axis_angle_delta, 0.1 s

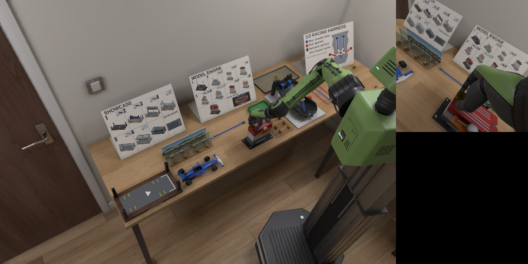R 288 -455 148, 12 8 -99, 55 -83 0, 11, tips 14 28 125, 15 64 125, 6 43 74, -10 40 66. Base. Camera 747 606 1447, -9 -63 -77, -99 14 0

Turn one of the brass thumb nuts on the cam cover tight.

position: 0.0 0.0 0.0; rotation: 0.04 -0.10 -0.99 26.2; gripper: 0.0; thumb: 0.2 0.9 -0.3; index: 0.1 -1.0 -0.3; middle: 0.0 0.0 -0.3; ring: 0.0 0.0 -0.3
base: 0.0 0.0 0.0
